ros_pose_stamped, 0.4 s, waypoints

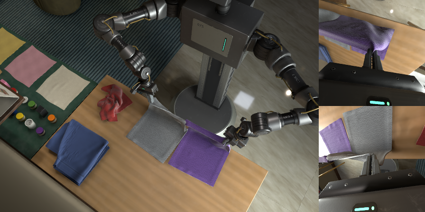R 470 -151 995, 17 32 -93, 5 -95 -32, 4. L 470 310 994, 17 -33 -93, 5 95 -32, 4. Base. Camera 1091 356 2482, -37 -27 -89, -54 84 -3
right_pose: {position: {x: 0.4701, y: -0.1514, z: 0.9947}, orientation: {x: -0.983, y: -0.013, z: -0.086, w: 0.164}}
right_gripper: {position: 0.0041}
left_pose: {position: {x: 0.4696, y: 0.3103, z: 0.9941}, orientation: {x: 0.011, y: 0.982, z: -0.165, w: 0.089}}
left_gripper: {position: 0.0041}
base: {forward: 0.0000, left: 0.0000, turn_left: 0.000}

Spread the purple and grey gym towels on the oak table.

right_pose: {position: {x: 0.5171, y: -0.1523, z: 0.9820}, orientation: {x: -0.984, y: -0.010, z: -0.130, w: 0.121}}
right_gripper: {position: 0.0000}
left_pose: {position: {x: 0.5120, y: 0.3133, z: 0.9818}, orientation: {x: 0.008, y: 0.984, z: -0.117, w: 0.132}}
left_gripper: {position: 0.0032}
